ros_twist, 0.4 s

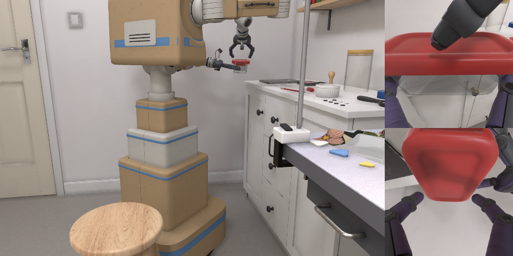R 501 -149 958, 57 34 -74, -47 88 4, 77, tips 0 -49 146, 0 45 147. L 497 -138 889, 47 -86 -21, -88 -48 0, 126, tips 0 79 143, 0 -82 141. Camera -1031 -978 979, 77 59 -24, 61 -79 -2

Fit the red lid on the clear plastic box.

right_twist: {linear: {x: -0.001, y: 0.001, z: -0.010}, angular: {x: -0.02, y: -0.01, z: 0.00}}
right_gripper: {position: 0.067}
right_thumb: {thumb_x: 0.000, thumb_y: 0.007, thumb_z: 0.001}
right_index: {index_x: 0.000, index_y: -0.023, index_z: -0.002}
left_twist: {linear: {x: 0.000, y: 0.000, z: 0.000}, angular: {x: 0.00, y: 0.00, z: 0.00}}
left_gripper: {position: 0.126}
left_thumb: {thumb_x: 0.000, thumb_y: 0.000, thumb_z: 0.000}
left_index: {index_x: 0.000, index_y: 0.000, index_z: 0.000}
